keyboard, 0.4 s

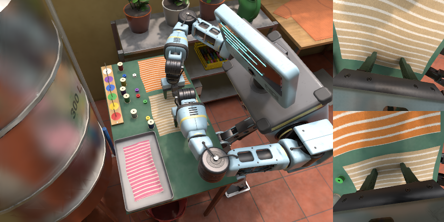R 33 968 765, 0 100 0, 97 0 26, 64. L 85 966 592, 1 100 0, 96 -1 26, 64. Base. Camera 983, 0 82 57, 100 0 0

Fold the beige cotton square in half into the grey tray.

R> f6 L> f8
